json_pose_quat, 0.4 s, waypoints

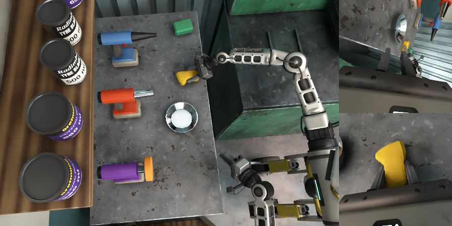R 541 -574 21, 72 10 -69, 13 -99 0, 40. L 449 -168 122, 49 -73 -47, 11 -48 87, 25. Camera 670 -54 1139, -2 -29 -96, -100 8 -1
{"right": {"position": [0.541, -0.574, 0.021], "rotation": [0.027, -0.917, -0.061, -0.394], "gripper": 0.040}, "left": {"position": [0.449, -0.168, 0.122], "rotation": [0.477, 0.838, 0.178, 0.194], "gripper": 0.025}}

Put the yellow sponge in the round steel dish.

{"right": {"position": [0.565, -0.560, 0.018], "rotation": [0.023, -0.918, -0.057, -0.393], "gripper": 0.038}, "left": {"position": [0.449, -0.169, 0.121]}}
